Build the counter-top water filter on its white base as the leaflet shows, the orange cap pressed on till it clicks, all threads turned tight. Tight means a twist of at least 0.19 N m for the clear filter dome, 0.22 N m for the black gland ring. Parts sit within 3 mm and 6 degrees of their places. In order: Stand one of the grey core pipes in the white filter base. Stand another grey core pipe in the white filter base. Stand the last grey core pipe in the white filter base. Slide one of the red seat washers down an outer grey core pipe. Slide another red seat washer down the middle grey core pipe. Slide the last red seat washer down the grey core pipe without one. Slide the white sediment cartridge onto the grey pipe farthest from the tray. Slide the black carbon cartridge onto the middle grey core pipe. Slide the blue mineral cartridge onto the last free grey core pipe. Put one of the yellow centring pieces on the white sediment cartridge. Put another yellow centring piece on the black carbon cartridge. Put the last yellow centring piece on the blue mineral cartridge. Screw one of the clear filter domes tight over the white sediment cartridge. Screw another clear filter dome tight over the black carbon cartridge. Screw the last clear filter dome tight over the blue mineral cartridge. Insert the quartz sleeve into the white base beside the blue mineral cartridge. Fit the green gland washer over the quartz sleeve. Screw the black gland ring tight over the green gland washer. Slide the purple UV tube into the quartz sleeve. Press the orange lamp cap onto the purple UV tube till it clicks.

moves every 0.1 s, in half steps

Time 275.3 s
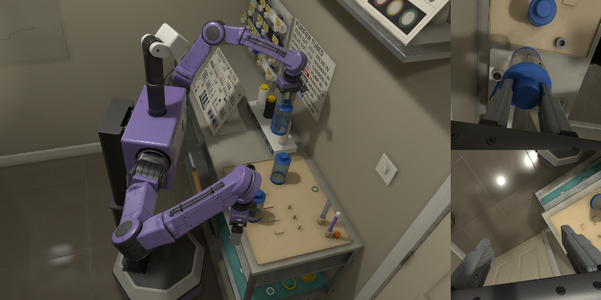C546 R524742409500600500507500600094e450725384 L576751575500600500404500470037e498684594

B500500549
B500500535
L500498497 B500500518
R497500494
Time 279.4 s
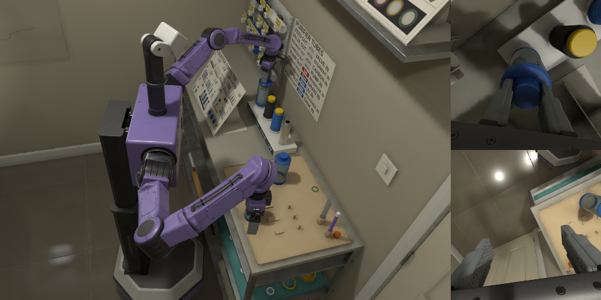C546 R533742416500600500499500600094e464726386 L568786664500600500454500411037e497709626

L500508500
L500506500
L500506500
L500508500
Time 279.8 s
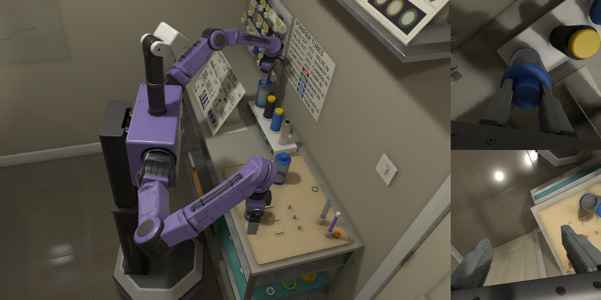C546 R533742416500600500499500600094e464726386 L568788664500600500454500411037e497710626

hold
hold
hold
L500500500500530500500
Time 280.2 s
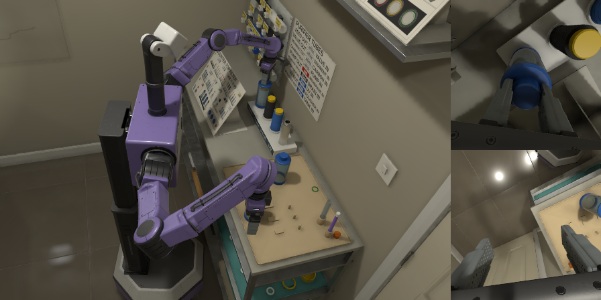C546 R532742416500600500499500600094e464726386 L568789664500600500454500411037e497710626

L500500500500564500500
L500500500500600500500e484512523
L500500500500618500500
L500500500500630500500
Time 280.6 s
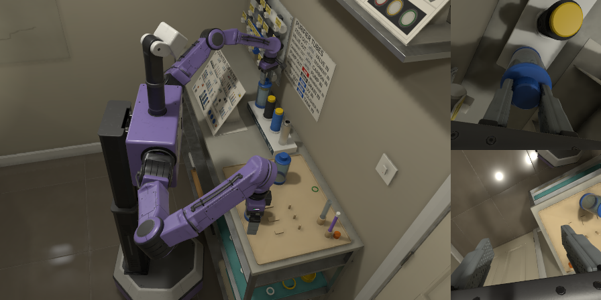C546 R533742416500600500499500600094e464726386 L568789664500600501415500447037e495712629

L500500500497632500500
L500500500499634501500e486524525
L500500500499634501500
L500500500499634501500
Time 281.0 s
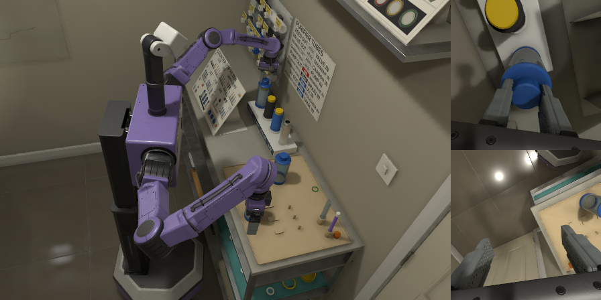C546 R532742416500600500499500600094e464726386 L568789664500600501404500528037e492716634

L500500500499632501500
L499500499499632501500e488524519
L500500500500634500500
L500500500500634500500
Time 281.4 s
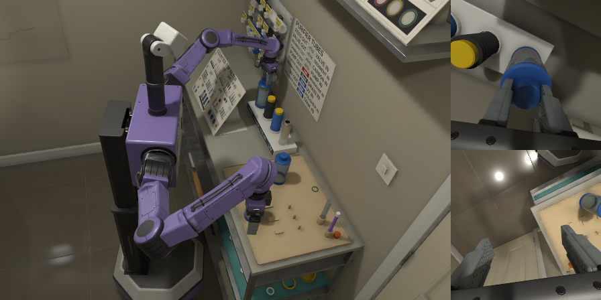C546 R533742416500600500499500600094e464726386 L568789664500600500457500590037e490719637

L500500500500634500500
L500500500500632500500
L500500500500634500500e495522512
L500500500500634500500
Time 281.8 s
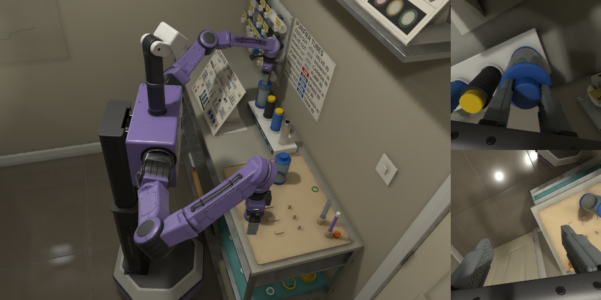C546 R532742416500600500499500600094e464726386 L568790664501600500539500592037e489723639

L500500500501634501500
L500500500500632500500
L500500500500632500500
L500500500501634499500e495518509
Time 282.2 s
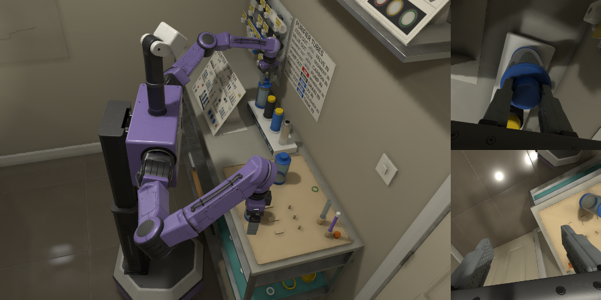C546 R532742416500600500499500600094e464726386 L568790664500600499595500532037e488726640

L500500500501634499500
L500500500501634499500
L500500500501634499500
L500500500501634499500
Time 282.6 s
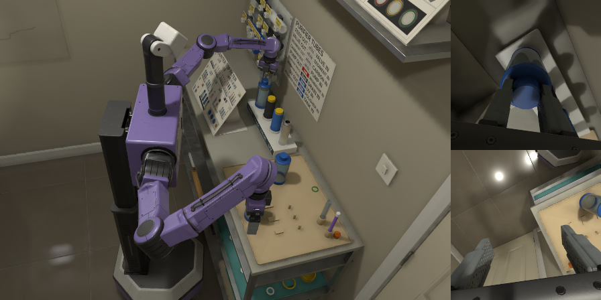C546 R533742416500600500499500600094e464726386 L568790664500600499587500450037e488728641

L501500501501632499500e497518506
L501500501501632499500
L500500500501630499500
L500500500501618499500
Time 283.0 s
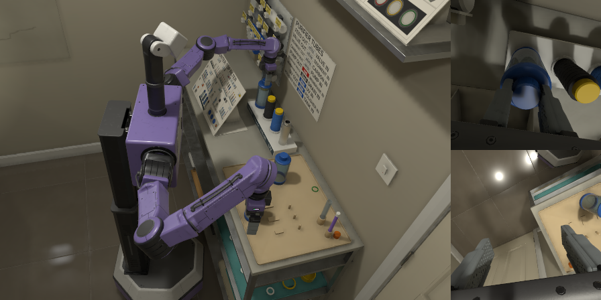C546 R532742416500600500499500600094e464726386 L568790664499600500531500405037e487731642

L500500500500598500500
L500500500500562500500
hold
hold
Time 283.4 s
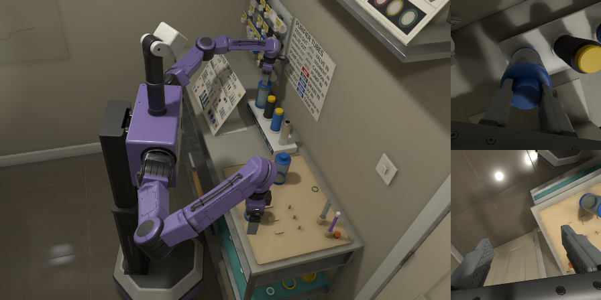C546 R532742416500600500499500600094e464726386 L568790664499600500477500403037e487732642

hold
L500500500500470500513
L500498500500436500500
L500498500500398500500
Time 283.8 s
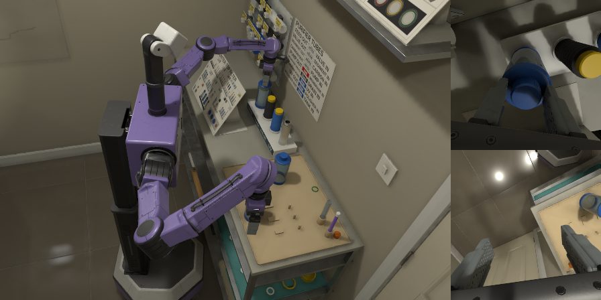C546 R532742416500600500499500600094e464726386 L568790664499600500492500400050e487731642

L500498500499378499500e497494500
L500500500500366500500
L500500500500362500500
L500498500500362500500
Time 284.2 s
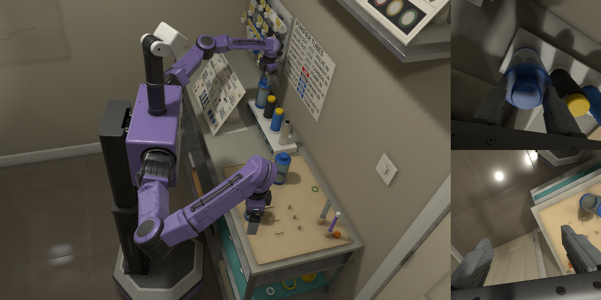C546 R532742416500600500499500600094e464726386 L568790665500600500566500425050e487730642

L501500499500362500500e500490497
L500500500500362500500
L500500500500362500500
L500498500500362500500
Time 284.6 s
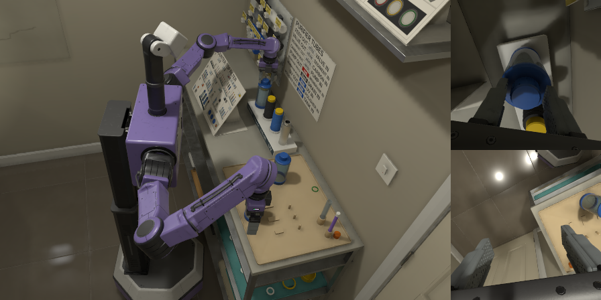C546 R532742416500600500499500600094e464726386 L568790664501600500600499503050e487727641

L500498500500362500500
L500500500500362500500e504486493
L500500500500362500500
L499500499499362501500
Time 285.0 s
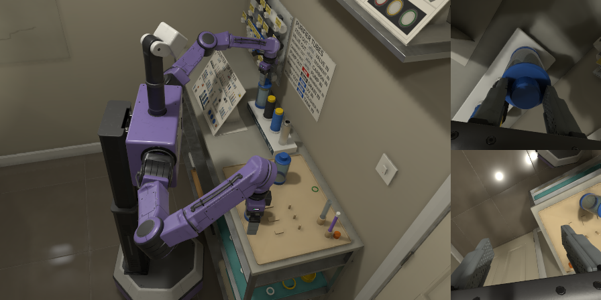C546 R532742416500600500499500600094e464726386 L568790664501600500562499579050e488724640

L500498500499362501500
L499500501500360500500e507482490
L500498500500362500500
L499500499500362500500
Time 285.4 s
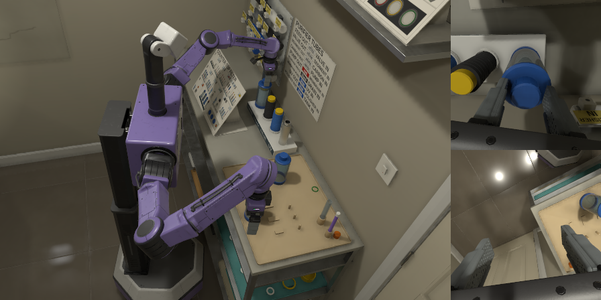C546 R533742416500600500499500600094e464726386 L568790664500600500479500598050e490721638

L500498500500362500500
L499500501500362500500e511482485
L500500500500362500500
L500500500500362500500
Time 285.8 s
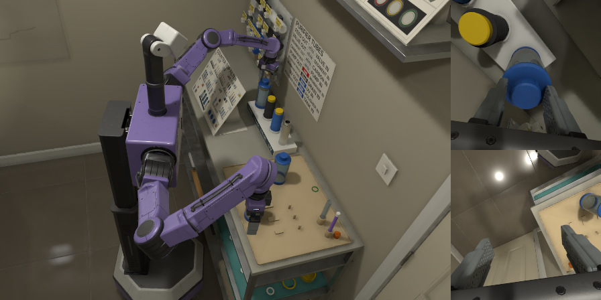C546 R533742416500600500499500600094e464726386 L568790664500600500412499547050e492717635

L500500500500362500500
L500500500500362500500e510482480
L500500500500362500500
L500500500500362500500
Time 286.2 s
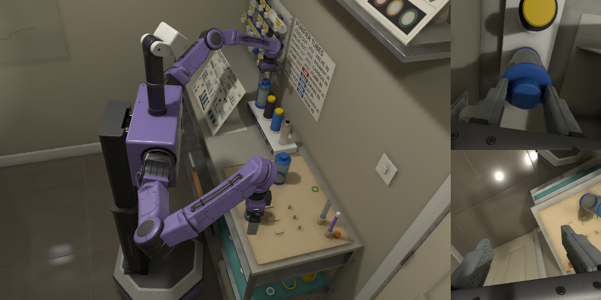C546 R533742416500600500499500600094e464726386 L568790664499600500408499462050e495713631

L500498500500364500500
L499498499500380500500e512486481
L500498500500402500500
L499500501500438500500
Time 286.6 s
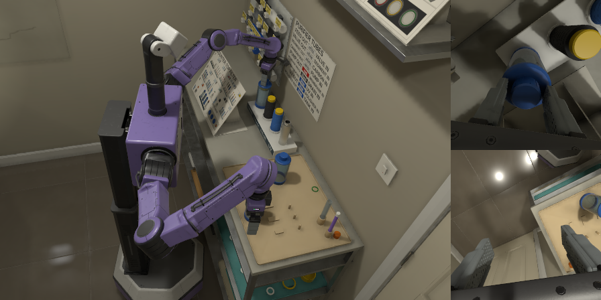C546 R533742416500600500499500600094e464726386 L568790664499600500460499408050e497711627

L499500501500476500460
L500502500500524500460
L500500500500564500461
L500502500501600499500
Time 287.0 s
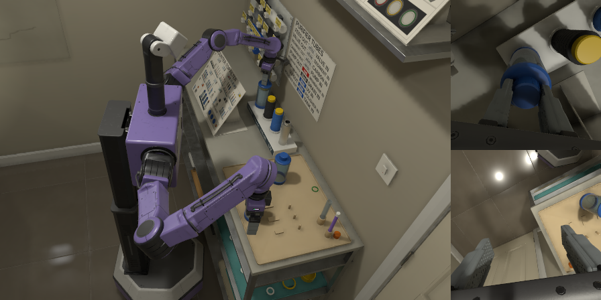C546 R532742416500600500499500600094e464726386 L568790664499600500456499410037e497711627

L500502500501622499500e480512525
L500502500500632500500
L500502500500636500500
L500502500499638499500
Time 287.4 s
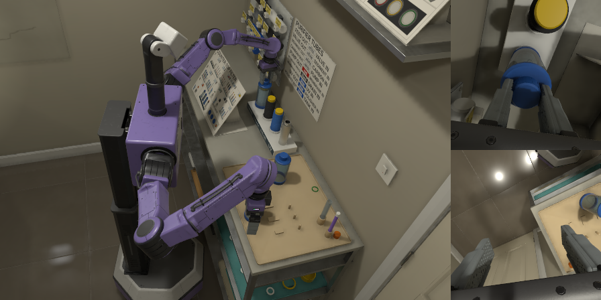C546 R532742416500600500499500600094e464726386 L568790664499600501405500468037e494713631

L500500500499638499500e481522526
L500500500499636499500
L500500500500636500500
L500500500500636500500e487522520
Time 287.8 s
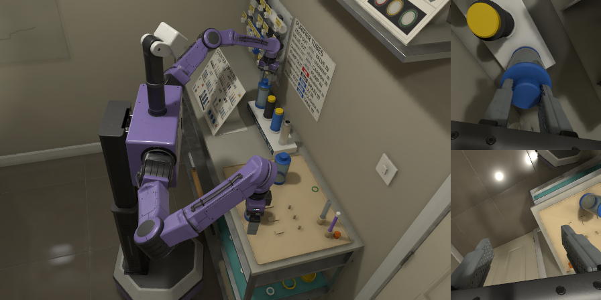C546 R533742416500600500499500600094e464726386 L568790665500600501415500552037e491717635

L500500500500638500500
L500500500500638500500
L500500500500638500500
L500500500500636500500e492524514
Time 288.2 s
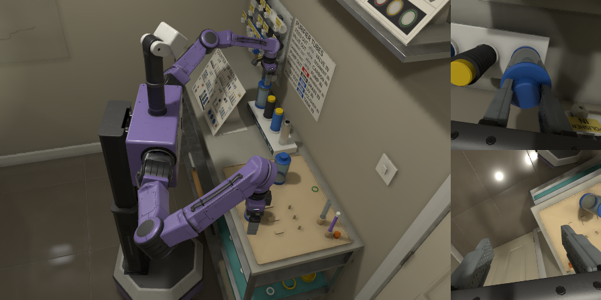C546 R532742416500600500499500600094e464726386 L568790664500600500485500599037e489721638

L500500500500636500500
L500500500500636500500
L500500500500638500500
L499500501500638500500
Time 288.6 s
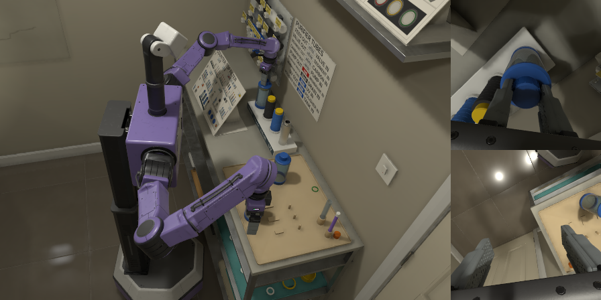C546 R532742416500600500499500600094e464726386 L568790664501600500566500576037e488724640

L499500501500636500500e495520509
L499500501500636500500
L499500501500636500500
L500500500500638500500
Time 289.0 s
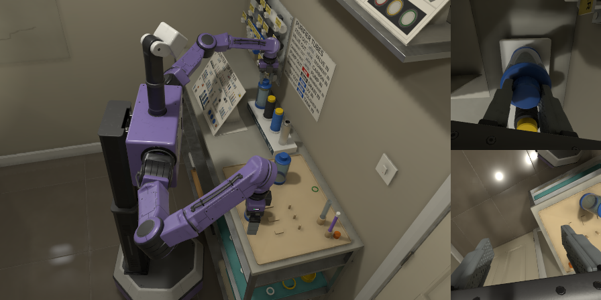C546 R533742416500600500499500600094e464726386 L568790664500600499600500499037e488728641

L500500500500638500500
L500500500500638500500e496518504
L500500500501636499500
L500500500501636499500
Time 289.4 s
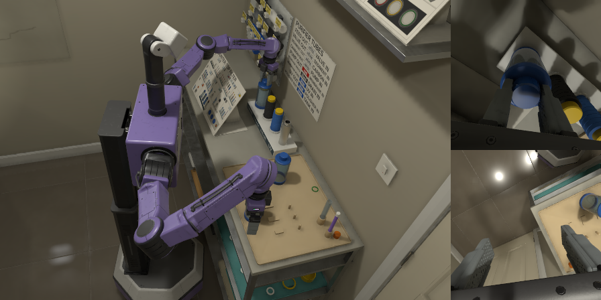C546 R532742416500600500499500600094e464726386 L568790664500600499572500430037e487730642

L500500500501634499500
L500500500500620500500
L500500500500600500500
L500500500500562500500
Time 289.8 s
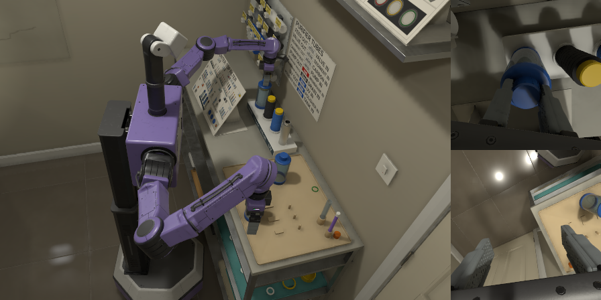C546 R532742416500600500499500600094e464726386 L568790664500600500499500400037e487732642

hold
hold
hold
L500500500500470500513
